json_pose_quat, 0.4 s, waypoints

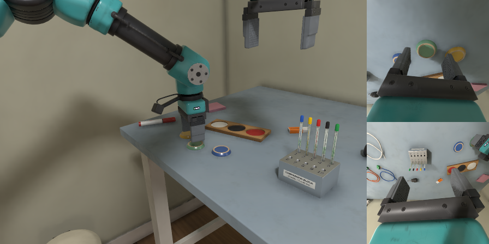R 699 -230 304, 0 0 -100, 0 100 0, 94. L 731 26 46, 0 -1 -100, 49 87 -1, 71. Camera 223 -444 359, 66 65 -37, 68 -73 -8
{"right": {"position": [0.699, -0.230, 0.304], "rotation": [0.000, 0.000, 1.000, 0.000], "gripper": 0.094}, "left": {"position": [0.731, 0.026, 0.046], "rotation": [0.002, -0.256, -0.967, 0.004], "gripper": 0.071}}

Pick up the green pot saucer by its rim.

{"left": {"position": [0.733, 0.022, 0.011]}}
